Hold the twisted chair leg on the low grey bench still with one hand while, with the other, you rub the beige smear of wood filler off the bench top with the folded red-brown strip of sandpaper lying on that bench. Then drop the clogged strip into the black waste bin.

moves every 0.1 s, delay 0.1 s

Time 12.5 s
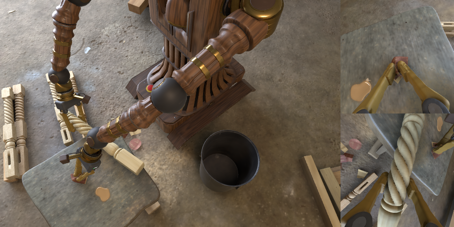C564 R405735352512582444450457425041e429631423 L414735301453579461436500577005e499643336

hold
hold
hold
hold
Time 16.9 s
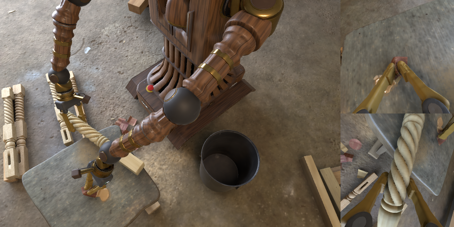C564 R405735352512582444450457425041e429631423 L426735289453579461437500578004e508639327

L523500482
L524500482500500500500
L524500484
L524500486
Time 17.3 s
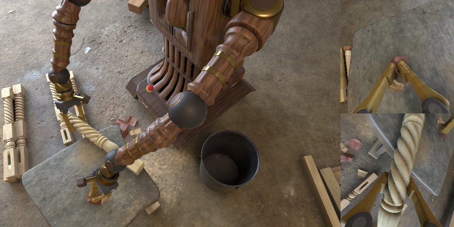C564 R405735352512582444450457425041e429631423 L431735282453579462437500578004e511639323

L523500489500500499500
L522500493
L520501498
L515501505
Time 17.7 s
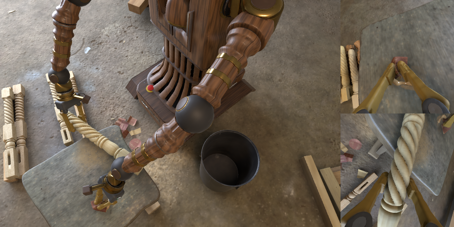C564 R405735352512582444450457425041e429631423 L436735277453579462437500578004e515638321

L509501512
L503501518
L498501523
L493501526
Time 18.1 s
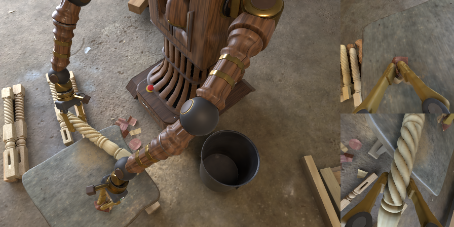C564 R405735352512582444450457425041e429631423 L438735278453579462437500578004e518638319

L489501527
L486501528
L486501528
L487501527
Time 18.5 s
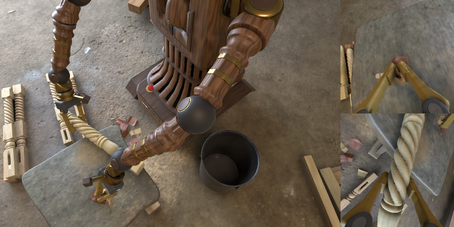C564 R405735352512582444450457425041e429631423 L434735285453579462437500578004e515638321

L490501526
L493501524501500499500
L498501520
L506501513
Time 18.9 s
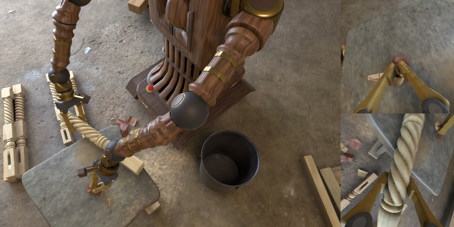C564 R405735352512582444450457425041e429631423 L429735292453579462437500578004e511638323

L513501505
L520501495
L524502487
L527502480
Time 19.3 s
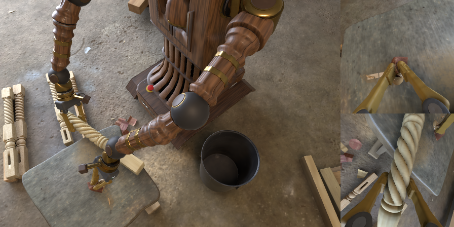C564 R405735352512582444450457425041e429631423 L431735294453580462437500578004e513638322

L527502477
L528502476
L528502478
L526502483501500499500
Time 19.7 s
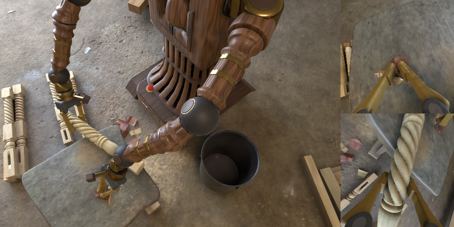C564 R405735352512582444450457425041e429631423 L438735286453580462437500578004e518637318

L523502490
L516502500
L509502511500500498500
L500502519
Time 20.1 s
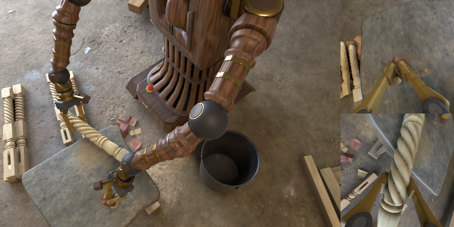C564 R405735352512582444450457425041e429631423 L444735281453580463437499578004e523636315

L492502526
L485501530
L481501532
L480501532
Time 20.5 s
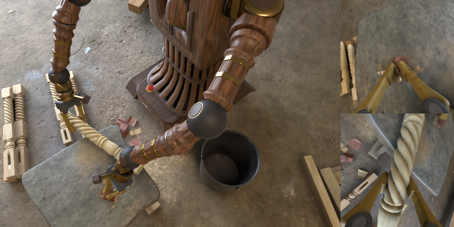C564 R405735352512582444450457425041e429631423 L442735287454581462437501578004e521636316

L481501530
L484501526
L489501521
L497501511
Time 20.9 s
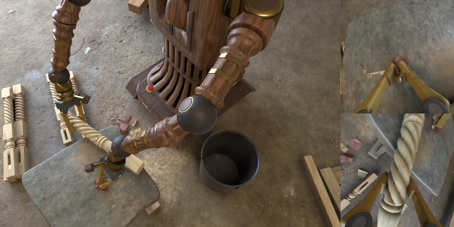C564 R405735352512582444450457425041e429631423 L435735296455581462437501578004e516637320

L505501502
L514501491
L520501484
L522501481
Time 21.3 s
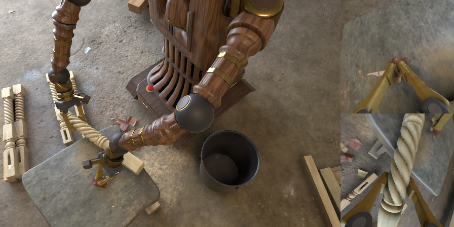C564 R405735352512582444450457425041e429631423 L434735297454581463437500578004e515637320

L521501483
L515501489
L510501494
hold
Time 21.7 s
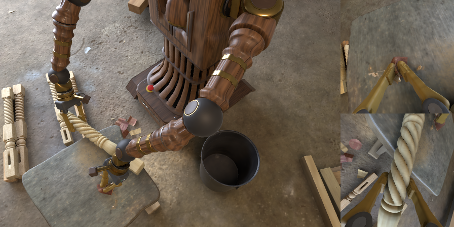C564 R405735352512582444450457425041e429631423 L440735291454581463437500578004e520636317

hold
hold
hold
hold
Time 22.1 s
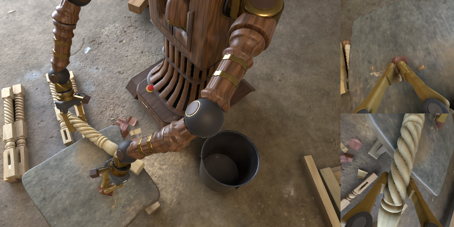C564 R405735352512582444450457425041e429631423 L440735291454581463437500578004e520636317

hold
hold
hold
hold
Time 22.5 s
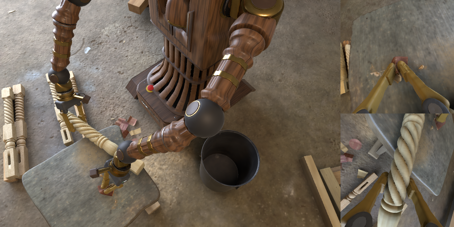C564 R405735352512582444450457425041e429631423 L440735291454581463437500578004e520636317

hold
hold
hold
L502492503e491498505
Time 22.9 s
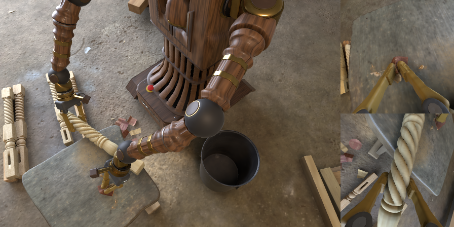C564 R405735352512582444450457425041e429631423 L440735291454581463437500578004e520636317

L499484507501500499500e489490505
L491480517e483489508
L484485527501500498500e476493514
L481496531501500498500
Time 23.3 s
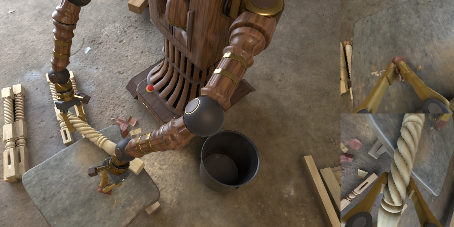C564 R405735352513582444450457425041e429631423 L439732292455581463437500578004e519633317

L483507529
L490514520501500499500
L495517513501500499500
L496513509
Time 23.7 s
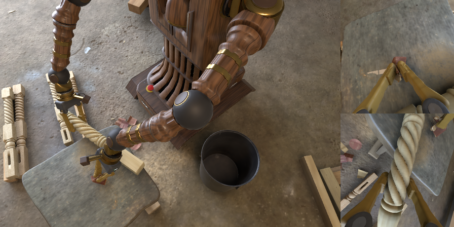C564 R405735352513582444450457425041e429631423 L433732301456582464437500578004e513633321

L496507509
L501502503
L508501497
L513501491
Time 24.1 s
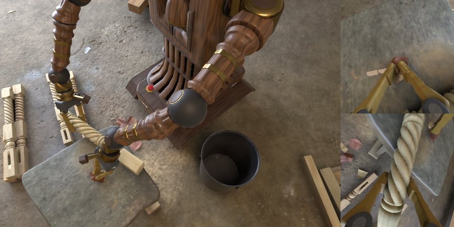C564 R405735352512582444450457425041e429631423 L431735303456583465437500578004e510636323

L515501491
L509501500
L501501508
L494501514
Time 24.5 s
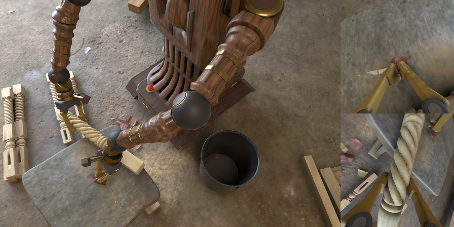C564 R405735352513582444450457425041e429631423 L433735300456583465437500578004e513635322

L491501514
L498501505
L506501495
L513501488
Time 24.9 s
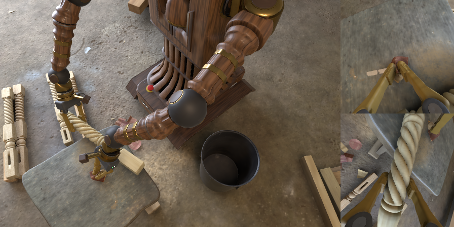C564 R405735352512582444450457425041e429631423 L431735303457583464437500578004e510636324

L517500485
L516492487
L514483488499500501500
L516480481499500502500
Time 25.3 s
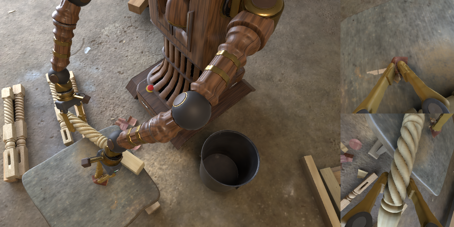C564 R405735352513582444450457425041e429631423 L434735299456583465437500578004e513635321

L521483471498500502500
L527490462498500502500
L529496460498500502500
L527504463498500502500
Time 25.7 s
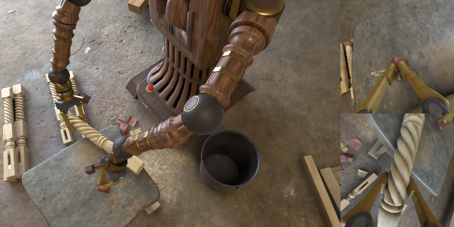C564 R405735352513582444450457425041e429631423 L439730291455581463437500578004e520631316

L523511471
L516517482499500501500
L511518490499499501500
L509514493
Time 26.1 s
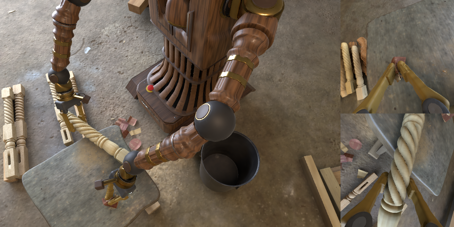C564 R405735352513582444450457425041e429631423 L446732280453580462437500578004e526633314

L508508494
L503502500
L499502508
L496502515
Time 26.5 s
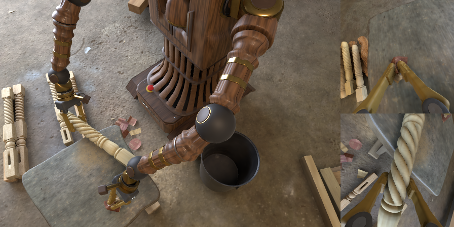C564 R405735352513582444450457425041e429631423 L447735277452579461437500578004e527637314

L496502517
L503502509
L510502499
L513502491
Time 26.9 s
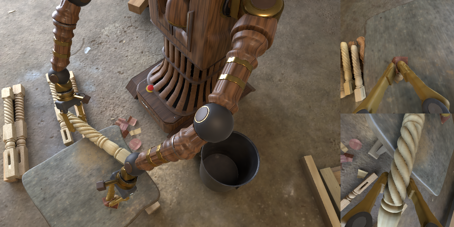C564 R405735352513582444450457425041e429631423 L446735280453579461437500577004e526637314

L513501488500500500500
L505502496
L498502506
L493502515
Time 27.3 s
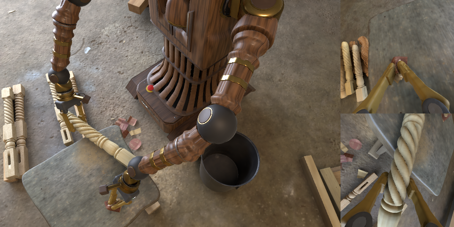C564 R405735352513582444450457425041e429631423 L448735277452579461437500578004e528637314

L491502519
L494502517
hold
hold
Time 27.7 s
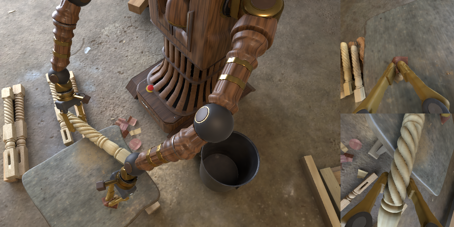C564 R405735352513582444450457425041e429631423 L445735281452579461437500577004e525637315

hold
hold
hold
hold
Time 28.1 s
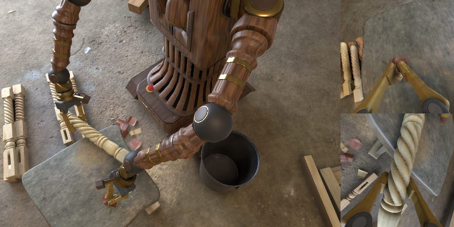C564 R405735352513582444450457425041e429631423 L444735282452579461437500577004e525638315

hold
hold
hold
hold
